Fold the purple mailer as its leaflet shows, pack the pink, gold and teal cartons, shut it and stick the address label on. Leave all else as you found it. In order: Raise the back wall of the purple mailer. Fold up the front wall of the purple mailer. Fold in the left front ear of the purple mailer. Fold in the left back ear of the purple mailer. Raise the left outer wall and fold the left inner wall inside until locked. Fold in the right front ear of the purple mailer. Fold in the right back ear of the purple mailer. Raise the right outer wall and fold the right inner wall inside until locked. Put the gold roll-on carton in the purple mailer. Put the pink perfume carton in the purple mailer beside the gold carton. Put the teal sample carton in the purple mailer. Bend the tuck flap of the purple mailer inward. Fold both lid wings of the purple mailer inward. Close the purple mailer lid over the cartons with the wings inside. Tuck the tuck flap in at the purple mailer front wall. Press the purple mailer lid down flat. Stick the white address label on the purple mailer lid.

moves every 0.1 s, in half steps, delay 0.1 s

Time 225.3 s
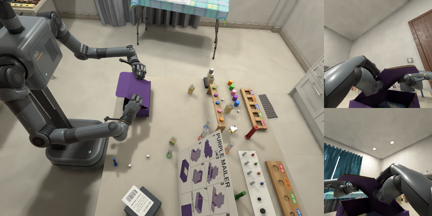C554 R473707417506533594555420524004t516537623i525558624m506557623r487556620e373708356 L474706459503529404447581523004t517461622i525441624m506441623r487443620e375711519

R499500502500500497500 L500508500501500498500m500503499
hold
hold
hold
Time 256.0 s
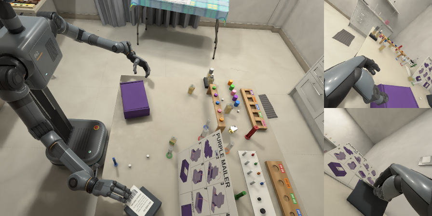C554 R476721295583550473547413485000t517541623i524556625m506557625r487555621e362715368 L480712477511527404407468480066t517495623i527412625m506412624r484411621e366696547

R491486506
R486478512
R478466519
R476458519
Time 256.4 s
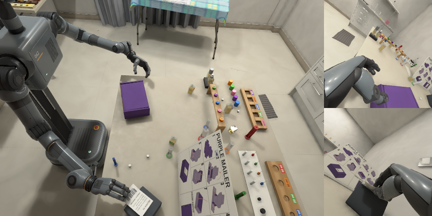C554 R475719296582550473548413484000t517543622i524555624m506556624r487553620e359715367 L481713476511527404407468480066t517495623i527412625m506412624r484411621e366696547

R477450518
R478440516t501504499i500496499m500498499
R475426516500498500500
R472418517t502505499
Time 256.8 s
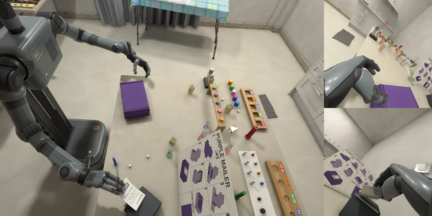C554 R469706300582550473548414484000t517543622i524554624m506556624r487553620e349715364 L480712476511527404407468480066t517495623i527412625m506412624r484411621e366696547

R464426511t502507498i500495498m500497499
R460446503t502508497
R464470495t502508497i500494498
R472490491t502507498
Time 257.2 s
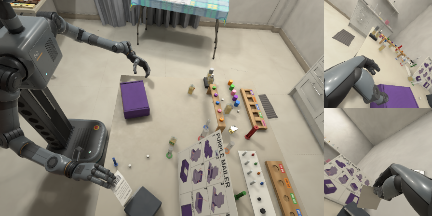C554 R462692301582550473548414485000t517543622i524554624m506556624r487553620e335708353 L480712476511527404407468480066t517495623i527412625m506412624r484411621e366695547

R485498494t501505499i500495499
R494500498
Ri500496498
hold
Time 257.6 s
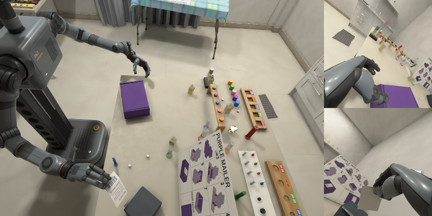C554 R459691301582550474548413485000t517542623i524554625m506555624r487553620e331707353 L480712476511527404407468480066t517495623i527412625m506412624r484411621e366696547

R500500503
R501500516500498500500 L500496497502504497500
R501500536500496500500 L500494497508510493500t500498500i500502500m500502500r500502500
R502498564500492500500 L499488494511520488500t500494500
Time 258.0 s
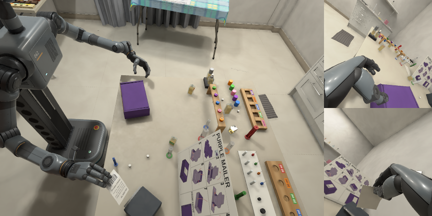C554 R459691302583550474548413485000t517543623i524554624m506555624r487553620e331707353 L480712476510528404407469481066t517495623i527412625m506412624r484411621e366695547

R505498591500488500500 L499484492516526485500t500498500
R504498605500486500500 L498480489519530482500t500495500i500502500m500502500r500503500
R505498611500486500500 L498478489520532480500t501486499i499508499m500505499r500504500
R505498611500486500500t502506498i500494498 L497478488520532480500t500498500i500503500m500504500
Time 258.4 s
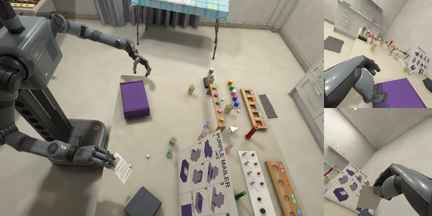C554 R460691323585550481549413489000t517543623i524554624m506555624r487553620e327708357 L479709474495540408401483498059t517490624i527415625m506414624r484414621e371690550

R505498611500486500500t502507497m500497498 L497478488520532480500t501490499i500506500m500504500r500504500
R505498611500486500500t502509496i499493497m500496498 L496478485520534480500t500504500i500501500
R506498612502486501500e495498504 L496478485520534480500t500501500i500502500m500502500
R506498612502486501500t502509497e498498496 L495480486521532478500i500501500m500502500r500503500
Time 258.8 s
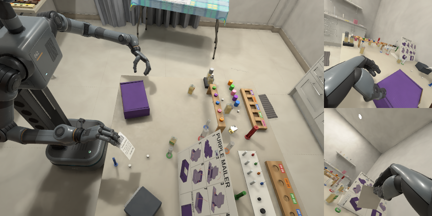C554 R461690347586550490550413494000t517543623i524554624m506555624r487553620e324708361 L478705471481555418402497521047t517483623i527421625m506419624r484419621e379687551

R505498611500486500500e504500495 L495480486521532478500t500499500i500503500m500502500
R505498611500484500500e510502493 L495478486520532480500t500496500i500502500m500501500r500504500
R505498611500484500500e519504492 L496478485520532480500t501486498i499507499m500503499r500504500
R505498611500486500500e523506492 L496480485520532480500t500497500i500502500m500504500
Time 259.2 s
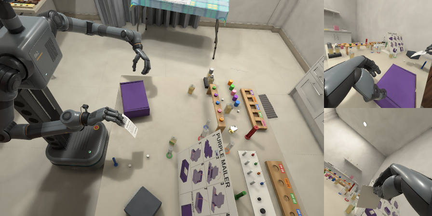C554 R463690372586550499550414499000t517543623i524554624m506555624r487553620e325708360 L477701469473570434410507544045t517483623i526423625m506421624r485422621e386683550

R505498611500486500500e532508494 L495480484520532480500t500493499i500505499r500504500
R505498611500486500500e538510499 L495478484520532480500t499503501i500501501m500500501
R505498611500486500500e544514505 L494478485520534480500t499500501i500503501m500504501r500504500
R506498612500484500500e546516512 L494478485520534480500i500500501m500501500
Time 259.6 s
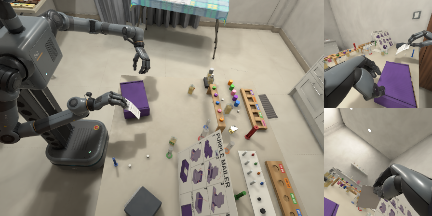C554 R464689397586550507550413504000t517543623i524554624m506555624r487553620e331710360 L475697466471583452426512566035t517477623i526427624m506424625r485426621e393679548

R506500609502484501500e548516519 L494480485520532480500t501488498i499507499m500505499r500504500
R507502605502486501500e545516526 L492480484520532480500t500498500i500503500m500504500
R507510595500488500500e538514533 L492480484520532480500t501494499i500506499m500503500r500504500
R510530570500490500500e520512537 L492480484520532480500t501485496i499511497m500506499
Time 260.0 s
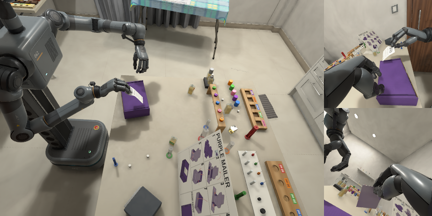C554 R466690420585550516550414509000t517543623i524554624m506555624r487553620e341714364 L474693464476593472446511583026t517472623i525432625m506429624r485430621e400674546

R512550544501494498500e502510534 L493480482520532480500t500499501i500503500m500504500r500504500
R510560520e495504516 L492484481520532480500t500500501i500501500m500501500
R505562506500498500500t501504498i500495498m500498499e502496484 L493490480519528482500t500495499i500504500m500503500
R494556498t501505498i500494498 L495506476515522486500t500503501i500498501m500500501
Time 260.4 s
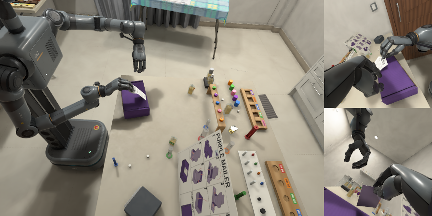C554 R468700429585550519549413510000t517543623i524554624m506555624r487553620e343716371 L472690461486599491469504595017t517468623i525437624m506432624r486434621e407670542

R484548495 L499524472509514492500t500496499i500502500m500502500
R476542495t501505499i500495499 L504542468504508495500t499507502i500496501m500501500
R476536495 L505552466
R481526496 L505544474m500501500
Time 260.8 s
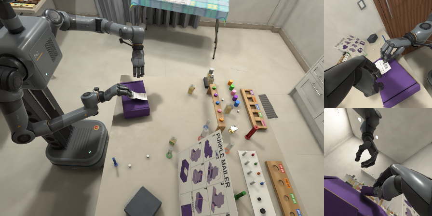C554 R464710428585550519548413511000t517542623i524553624m506555624r487553620e344713361 L473696455492600498478500598015t517468623i525437624m506434624r486435621e410670538

R487518498 L503530482
L502514491
R498502499
hold
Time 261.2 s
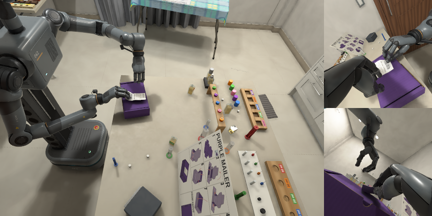C554 R462714428585550519548413511000t517542623i524553625m506555624r487553620e343712357 L473702451492600498478500597019t516471624i525436625m506435625r486435621e411673535

hold
R498500499503498502500
R497500498510496503500
R495500496516494505500
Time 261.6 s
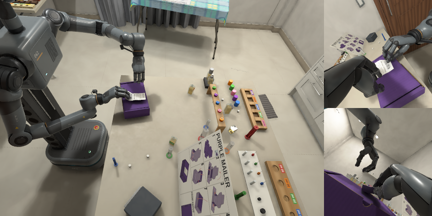C554 R462714428584550521549414510000t517542623i524553625m506555624r487553620e343712357 L473702451492600498478500597019t516471624i525436625m506435624r486435621e411673536

R496500495521494506500
R495500494524494505500
R494500495524492505500
R494500495521492506500
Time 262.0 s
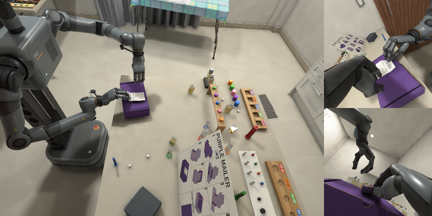C554 R461714427581549533552415498000t517542623i524553625m506555624r487553620e345709352 L473702451492600498478500597019t516471624i525436625m506435624r486435621e411673536

R495500494521492506500
R496500495518494503500
R497502498513496502500
R498502499
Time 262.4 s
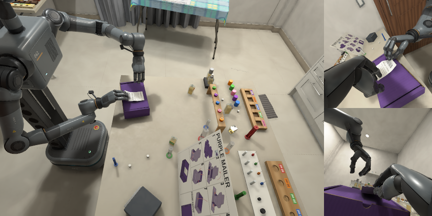C554 R459713426578546544555417489000t517542623i524553625m506555624r487553620e347706346 L473702451492600498478500597019t516471624i525436625m506435624r486435621e411673536

R500500500502500501500
R500500500
hold
L500500497
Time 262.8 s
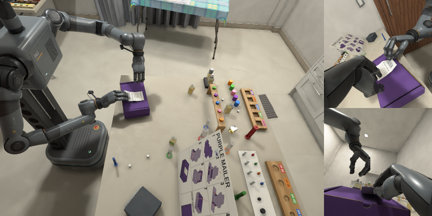C554 R459714426577545545556418487000t517542623i524553625m506555624r487553620e347706345 L473702451492600498478500597019t516471624i525436625m506435624r486435621e411673536

L504504485
R503500500 L510510470
R504500501 L515520449
R504500501 L521530436
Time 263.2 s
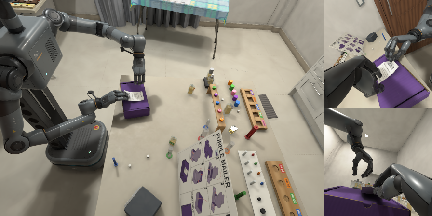C554 R459714426577545545555418488000t517542623i524553625m506555624r487553620e347706346 L475703447492600498478500597019t516471624i525436625m506435624r486435621e412674533

L518538436
L514542448
L508538466
Ri500495498m500498500 L503534482
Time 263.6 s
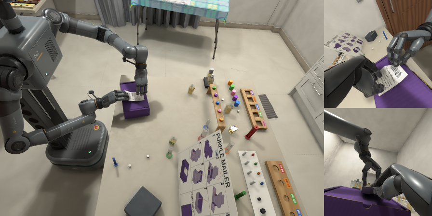C554 R460714426577545545556418487000t517542623i524553625m506555624r487553620e348706346 L478711434491600498478500598019t516471624i525436625m506435624r486435621e417676523

L499528494
L500520500
L502514501
L500514503
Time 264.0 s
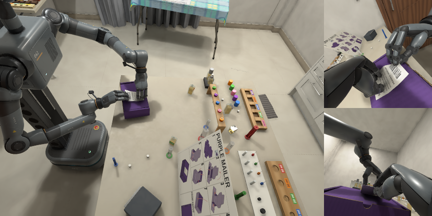C554 R460714426577545544556418487000t517542623i524553625m506555624r487553620e348706346 L478716433492600497478501598019t516471624i525436625m506436624r486435621e417678521

hold
hold
R503500500t501503499i500497499m500499500 Lm500498502
R503498500t500499500i500499500m500500501
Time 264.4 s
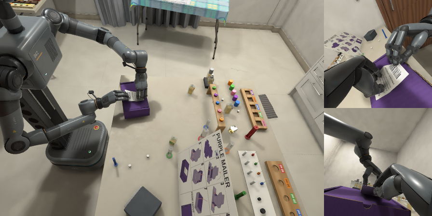C554 R460714426577545545555418487000t517542623i524553625m506555624r487553620e348706346 L478716432492600497478501598019t516471624i525436625m506436624r486435621e417678521

R506496499i500501500m500501500r500501500 Lt501500499
R506496499 Lm500497502
R506494499i500501500
R506494499
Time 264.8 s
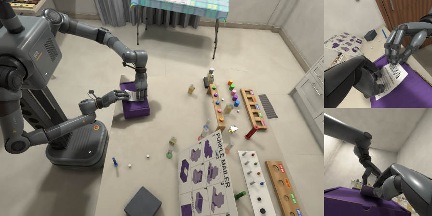C554 R460713426577545545556418487000t517540624i524554625m506556625r487554620e348706346 L478716432493600497478501598018t517471623i525436625m506437624r486435621e416678521

R507496498t500494500i501506500m500506500r499506500 Lt500500501m500496503
R507496498t500496500i500503500m500503500r500503500 Li500499500
R506496499t499490499i501507500m500507500r499508500 Lm500495503
R506496499t499486499i501509500m500508500r499509501
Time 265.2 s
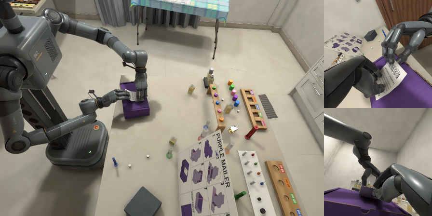C554 R461712426577545545556418488006t518536624i524558625m506559625r486558620e348706346 L478716432493600497478502598019t517471624i525435625m506437624r486435621e416678521

R509500502t499486499m500507500
R513502502t500488499 Lm500494503
R513502502r500502500 L502516504t499501500
R512502504t501497500 L502520504
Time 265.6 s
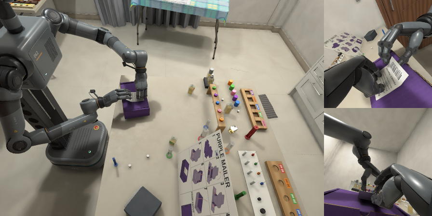C554 R463711426577545545555418488029t516522622i525567625m506567625r486566621e349707347 L478716432493600497478501598019t517471624i525435625m506437624r486435621e416678521

L502522504m500493503
R506504502t501501502 L499524504
Rt502501502
Rt502502502 Lt499501500m500492504
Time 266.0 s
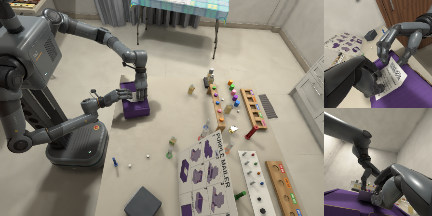C554 R463711426577545545555418488028t516523622i525567625m506567625r486567621e350707347 L478716432493600497478501597019t517471624i525435625m506436624r486435621e416678521

Rt501501501
hold
Rt501500501 Lm500491504
Lt499501500
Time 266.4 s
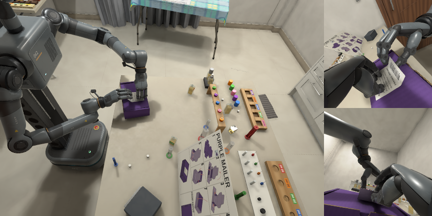C554 R464711426577545545555418488024t517526623i525567625m506567625r486567621e350707347 L478716432494600497478502597019t517471623i525435625m506437624r486435621e416678521

R500500500
R496498499
R491494498e484500501 Lm500490505
R488492496e481498498
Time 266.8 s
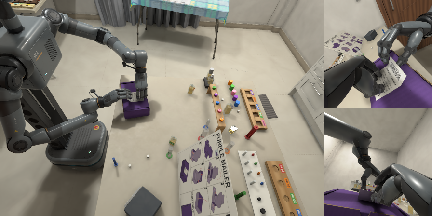C554 R463711426577545545556418488026t516525625i525567625m506567625r486567621e350707347 L478716432494600497478502597019t517471623i525435625m506437624r486435621e416679521

R484488495t502504499e481496496 L501524506m500489505
R479486494e478494493
R476486495t502508498e476494492
R480494493t500503499e479494492 Lm500488505
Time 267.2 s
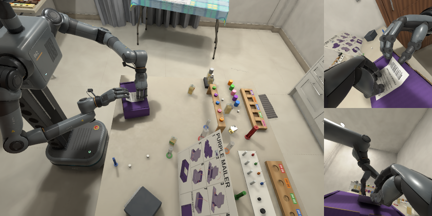C554 R459709426577545544555418488025t517525624i525567625m506567625r486567621e346706347 L478716432494600497478502597019t517471623i525435625m506436624r486435621e416679521

R486494495t499501500e482494494
R488494496e484494495 L502524504504500505500
R491496496e488494496 Lm500488505
R495498496e492496497
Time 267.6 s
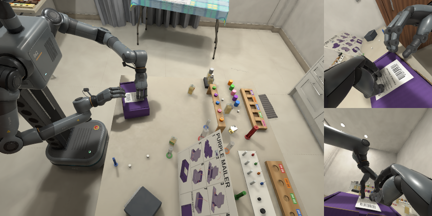C554 R455707425577545545555418487023t517527624i525567625m506567625r486567621e342705345 L478716432494600497478502597019t517471623i525435625m506436624r486435621e416678521

Re497498498 Lm500487506
hold
Lm500486506
hold
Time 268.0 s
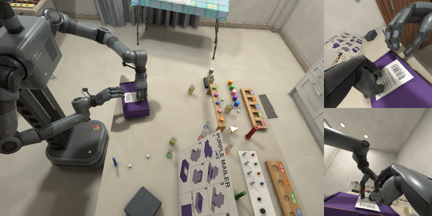C554 R454706424577545545555418488023t517527624i525567625m506567625r486567621e341704345 L478716432494600497478502597020t516472623i525435625m506436624r486435621e416678521

Lt501500500
Lm500485506
R506504499
R508506499
Lm500484506
R507504500
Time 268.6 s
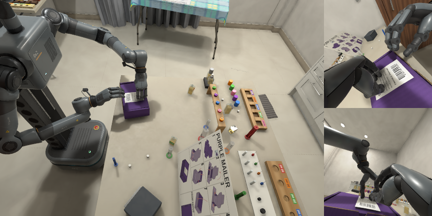C554 R454707424577545545555418488023t517527624i525567625m506567625r486567621e341704345 L478716432494600497478502597020t517472623i525435625m506436624r486435621e416678521

hold
R506502499
R505500496 Lm500483506
R499496484
R494488468500500503500 L500524503
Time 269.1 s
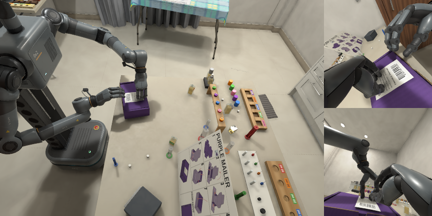C554 R454707424577545545555418488023t517527624i525567625m506567625r486567621e341705345 L478716432494600497478502597020t517472623i525435625m506436624r486435621e416678521

R493476442499500504500 L496514502
R497464420498500509500 L490502500
R504456408498500513500 L472498494
R508450402496500515500 L458498489m500487503
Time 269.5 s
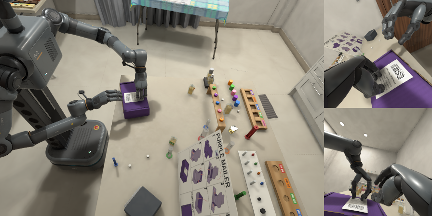C554 R452701413576548544558420488023t517527624i525567625m506567625r486567621e336697337 L478715433493600497477501597022t517472623i525435625m506432627r486435621e416678521

R510450403496500515500 L463510490m500493501
R510454410496500512500e487426450 L476520495m500499499
R510466433498500509500e491438461 L487526498m500503499
R509480457498500506500 L494530501m500505499
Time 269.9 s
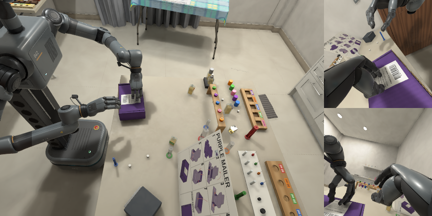C554 R454691392570557543567426490023t517527624i525567625m506567625r486567621e331683326 L471714431493600497478501597027t517472623i525435625m506422628r486435621e414680523

R506492479 Lm500507499
R503498492500502500500 L492524507m500508499
L491514508m500509499
L487502508m500510500
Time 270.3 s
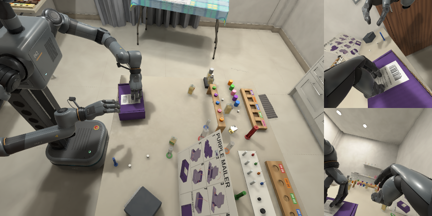C554 R454688385568559543569428491023t517527624i525567625m506567625r486567621e330677323 L471715430494600496478503597025t517472623i525435625m506426626r486435621e414681523

L476494502m500508500
L466488495m500506500
L463492490m500501499
L467504491m500499499
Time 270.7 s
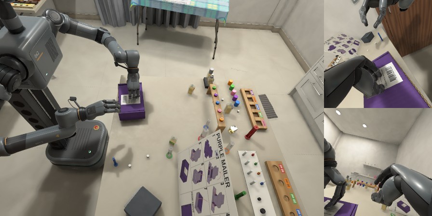C554 R455688386568559543569428491023t517527624i525567625m506567625r486567621e330678323 L466714430492600498477500597019t517472623i525435625m506437625r486435621e413681525

L481514496
L494520498m500498500
L498518499
L499518502
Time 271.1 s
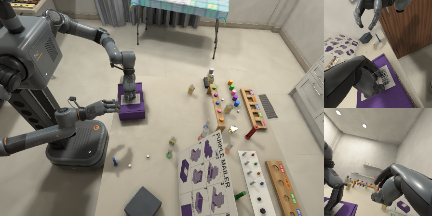C554 R455688386568559543569428491023t517527624i525567625m506567625r486567621e330677323 L462716429492600498478500597019t517472623i525435625m506437624r486435621e411682526

Lm500497502
hold
L499510502m500496502
L498500503t500499500e504492505
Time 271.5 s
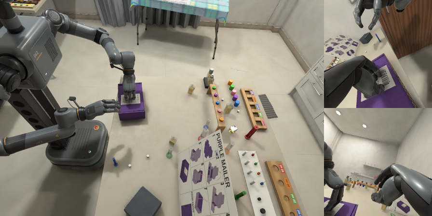C554 R454688386568559543568428491023t517527624i525567625m506567625r486567621e330678323 L462716429493600498478501597019t517472623i525435625m506438623r486435621e411683526

L498484506m500495503
L496464512
L491448528m500499500
L484442548m500502499
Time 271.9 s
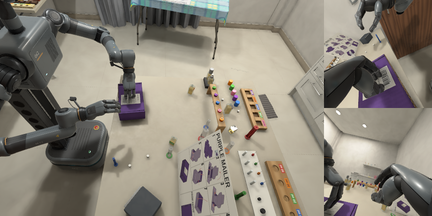C554 R455688386568559543569428490023t517527624i525567625m506567625r486567621e330678323 L461714430492600498478500597020t517471623i525435625m506433626r486435621e412680528

L480442567t500501500
L477442578
L476440582
L476440582
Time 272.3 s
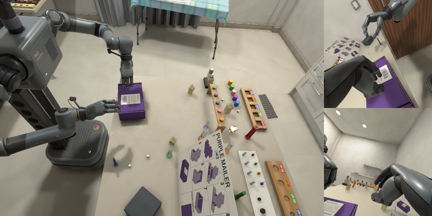C554 R455688386568559543569428491023t517527624i525567625m506567625r486567621e330678323 L457700443492600498478500597020t517471623i525435625m506435625r486435621e407675538

L477442578
L479446572
L484460555
L488474536
